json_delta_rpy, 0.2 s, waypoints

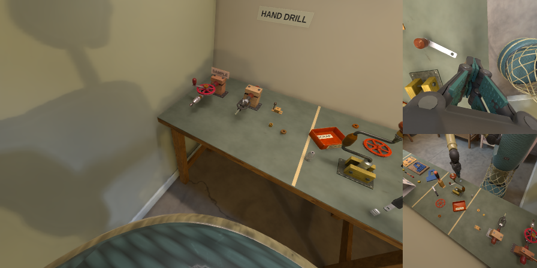R 565 -411 876, 0 0 -100, -86 51 0, 0. Base. Camera 120 36 1389, 60 32 -73, 47 -88 0

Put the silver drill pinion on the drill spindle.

{"arm": {"position": {"x": -0.2, "y": -0.7, "z": 0.3}, "rotation": {"roll": 0.0, "pitch": 0.0, "yaw": -0.4}, "grip": 0.01}}
